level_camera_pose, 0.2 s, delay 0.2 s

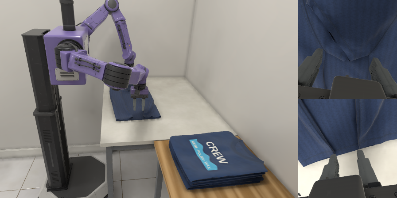R -26 566 1051, 0 100 0, 100 0 8, 36. L -116 576 1438, 0 100 0, 100 0 8, 90. Base. Camera 638, 2 44 90, 100 -6 0
R494642513500600500600500508036 L471644609500600500600500508090 B500500500

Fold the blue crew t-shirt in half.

R491640514500600500600500502036 L475642609500600500600500502087
